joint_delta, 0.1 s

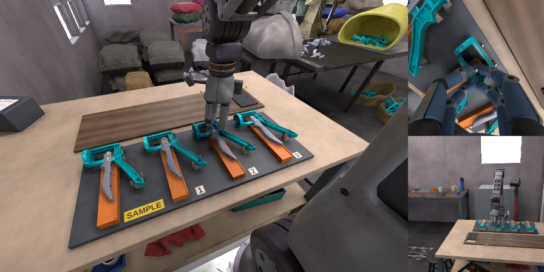R joints 3 -4 128 1 56 32, 665 -16 61, 0 1 -100, 82 -58 -1, 7, tips 18 -12 147, 18 12 147, -18 7 147, -18 -7 147. Torso joints 221. Base. Head -22 42. Camera 327 159 359, 69 -27 -68, -37 -93 0

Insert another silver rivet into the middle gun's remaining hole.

R500500500500500500502t500499500i500501500m500501500r500499500 B500500500
